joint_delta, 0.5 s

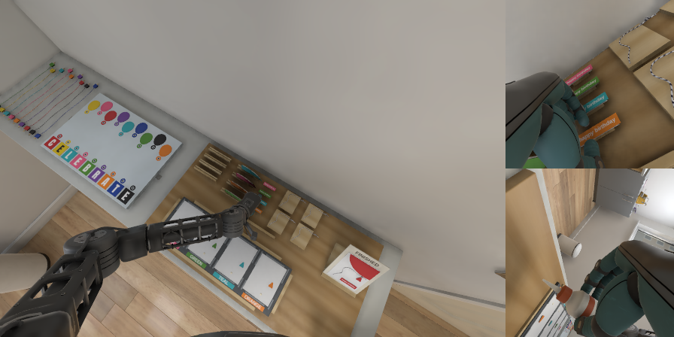R joints -63 72 -45 105 10 46 -111, -58 -234 122, 75 57 -33, -64 74 -19, 27, tips 15 25 125, 24 67 126, 6 68 125, -11 43 55. L joints 28 29 -86 96 -3 -49 64, 372 8 19, 1 0 -100, -88 48 -1, 10, tips 17 -29 106, 18 -65 108, 6 -43 74, -10 -40 66. Torso joints 676. Base. Head 3 69. Camera 216 3 874, 36 2 -93, 4 -100 0

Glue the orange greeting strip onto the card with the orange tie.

R500500500500500500500485t500508498i500496498m500496499r500500500 L499501500501499504500490t500494500i500510500m500500500r500500500 B500500500 E499500
